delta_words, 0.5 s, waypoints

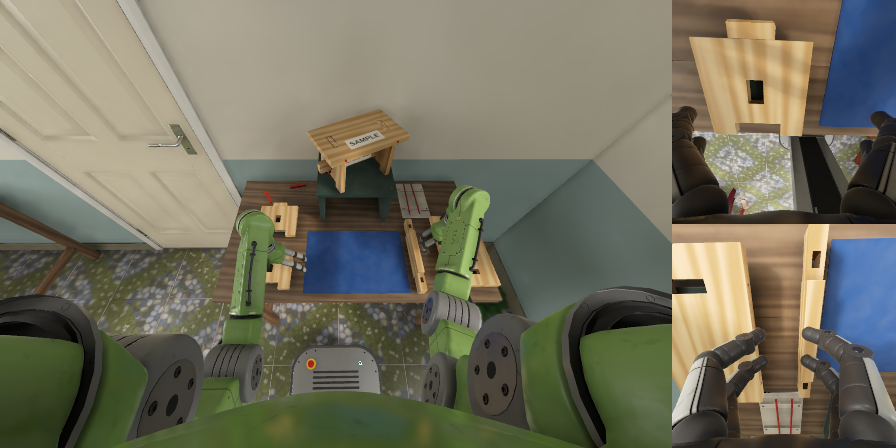R 356 716 378, 0 100 0, -100 0 -1, 40, tips 18 -28 147, 18 28 147, -18 28 147, -18 -28 147. L -200 724 304, 0 100 0, 100 0 1, 126, tips 18 96 131, 18 -96 132, -18 -96 132, -18 96 132. Base. Camera 833, 0 83 55, 100 0 0

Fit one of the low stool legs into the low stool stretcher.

R right 1 near 1 tipaway 0 close 1i500500500m500500500r500500500 L right 1 up 1 near 1 tipaway 0i500500500m500500500r500500500 B524550494
